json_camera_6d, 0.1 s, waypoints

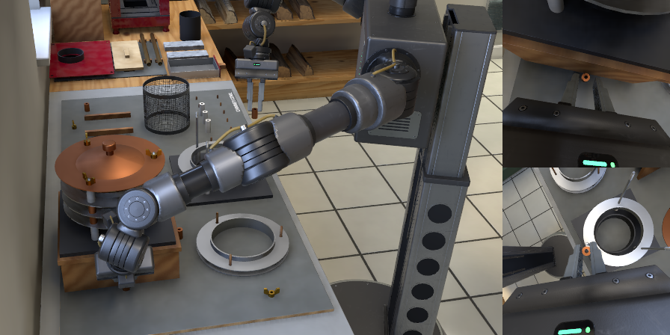R 9 -158 1787, -5 100 4, -100 -5 1, 15. L -264 224 1434, -16 38 91, 97 -9 21, 26. Base. Camera 1019, 3 -85 -53
{"right": {"position": [0.009, -0.158, 1.787], "rotation": [-0.012, 0.035, -0.999, -0.999, -0.047, 0.010], "gripper": 0.015}, "left": {"position": [-0.264, 0.224, 1.434], "rotation": [-0.162, -0.920, 0.356, 0.974, -0.092, 0.207], "gripper": 0.026}, "base": [0.000, 0.000, 0.000]}

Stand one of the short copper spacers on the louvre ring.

{"right": {"position": [0.009, -0.157, 1.788], "rotation": [-0.012, 0.037, -0.999, -0.999, -0.048, 0.010], "gripper": 0.000}, "left": {"position": [-0.265, 0.223, 1.435], "rotation": [-0.157, -0.917, 0.367, 0.976, -0.086, 0.202], "gripper": 0.026}, "base": [0.000, 0.000, 0.000]}
